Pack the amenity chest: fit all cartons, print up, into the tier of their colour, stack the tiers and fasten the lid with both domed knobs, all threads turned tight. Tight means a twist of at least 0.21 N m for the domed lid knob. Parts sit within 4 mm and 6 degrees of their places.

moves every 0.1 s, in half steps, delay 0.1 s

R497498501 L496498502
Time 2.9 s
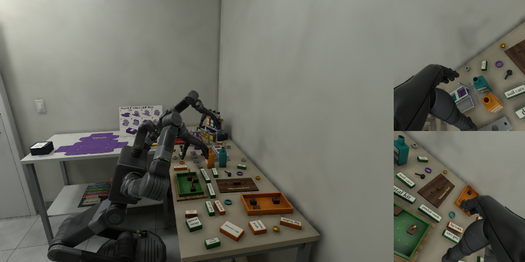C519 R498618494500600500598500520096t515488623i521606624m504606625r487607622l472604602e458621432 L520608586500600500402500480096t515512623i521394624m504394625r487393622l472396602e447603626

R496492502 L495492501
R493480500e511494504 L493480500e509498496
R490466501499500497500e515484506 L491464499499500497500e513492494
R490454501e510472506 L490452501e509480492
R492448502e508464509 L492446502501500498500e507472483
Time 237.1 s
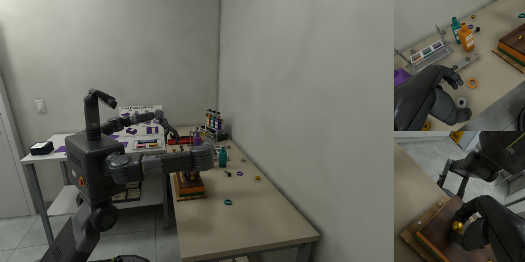C519 R496660511501600500409501459018t514530624i525563626m507563625r490540560l479540554e506599449 L454646611493594466400493500050t515486625i524421625m506421625r490460566l479461560e361608603

R497496498501614498500l500501498
R497496498500614500500e485502399
R498496499500616500500t506535484i496481492r499501499l500501499
R497496501503610499500
R497496501501602498500e473502424
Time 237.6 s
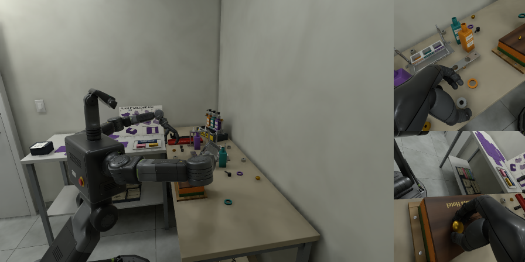C519 R496660511500600499422501562018t514530624i524563626m506563625r490541557l478541551e503600424 L454645611493594466400493500050t515486625i524421625m506421625r490460566l479461560e361608603

R497496501501598498500r500502499
R497496501500592500500
R497496501500586500500t506532486i497482493m499486494
R497496501500582500500t506535484i497480493m499484493
R497496501498580499500
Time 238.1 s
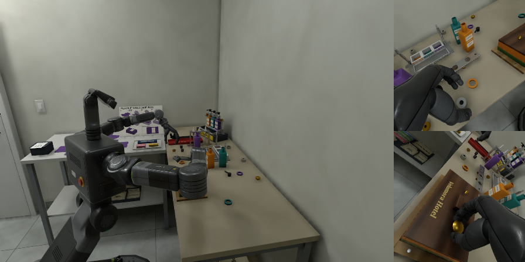C519 R496660511500600500492500600018t515530624i524563626m506563625r490543556l478542551e498602410 L454646611493594466400493500050t515486625i524421625m506421625r490460566l479461560e361608603

R497496501498578499500
R498496503501578498500
R499496502501578498500
R499496502500578500500
R499496502498578499500
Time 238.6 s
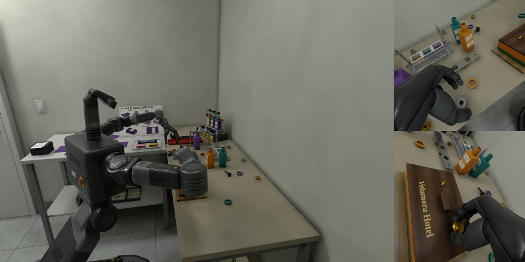C519 R496660511500600501550500587017t514530624i525562626m505562625r490543556l478542551e499600413 L454646611493594466400493500050t515486625i524421625m506421625r490460566l479461560e361608603

R499496502498578499500e523468583
R499496502498578499500
R499494502498578499500
R499496502497578501500e510474598
R500496500497578501500e503470594
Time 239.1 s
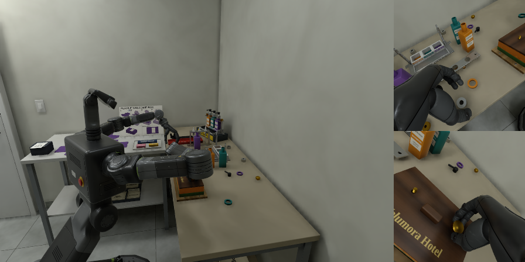C519 R495660511500600501593500538017t513530624i525562626m505562625r490543556l478542551e504595432 L454646611493594466400493500050t515486625i524421625m506421625r490460566l479461560e361609603

R500494500497578501500
R500494500498580499500t510535484i496481492
R498496499497580501500e496488570
R498496499497578501500e486470571
R499494497497578501500t513535483e483462562
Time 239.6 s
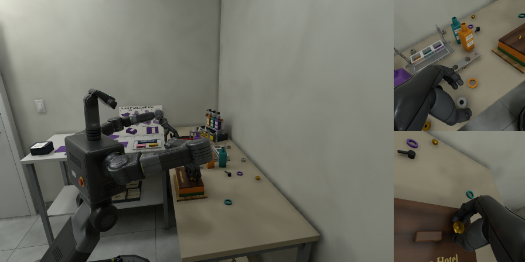C519 R495660511500600501596500473016t510531624i526561625m505563625r490543556l478542551e504591452 L454646611493594466400493500050t515486625i524421625m506421625r490460566l479461560e361609603

R499494497498578499500e482468554
R498494499500570500500t517535484e487480539
R499494502500544500500
Rt518533485i494479491
Rt519533484i493478490
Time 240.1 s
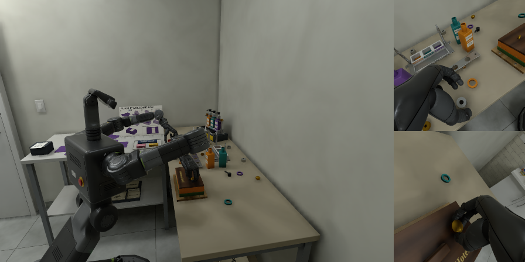C519 R495660511501600500563499422013t508533623i527562625m505560624r490543556l478542551e501584463 L454646611493594466400493500050t515486625i524421625m506421625r490460566l479461560e361609603

hold
Rt516530487i495479492m500489495
Rt509515496i500488497m500495498
R504496505502498501500t497500500i504497500m500504502
R505496507502486501500t496499499i502499499m500505501
